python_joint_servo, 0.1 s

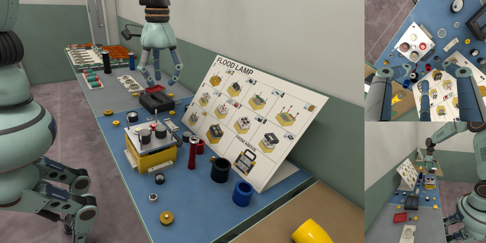R joints 42 16 95 7 60 -59, 365 -322 249, 2 -2 -100, 97 25 2, 46, tips 0 -31 146, 27 15 146, -27 15 147. Torso joints 255. Base. Camera 124 -820 459, 46 71 -53, 85 -52 5
arm.servo_j([0.730, 0.276, 1.665, 0.117, 1.053, -1.027])
arm.gripper.move(0.046)
arm.move_thumb(0.000, -0.031, 0.146)
arm.move_index(0.027, 0.015, 0.146)
arm.move_middle(-0.027, 0.015, 0.147)
torso.move(0.255)
base.move(0.000, 0.000, 0.000)

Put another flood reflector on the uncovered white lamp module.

arm.servo_j([0.632, 0.263, 1.541, 0.092, 1.162, -0.854])
